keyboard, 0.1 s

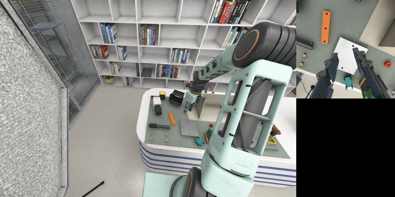R 282 623 491, 1 100 0, 84 -1 54, 39. Base. Camera 786, 0 72 70, 100 0 0

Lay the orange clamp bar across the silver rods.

> a20 f11 w6 e4 z5
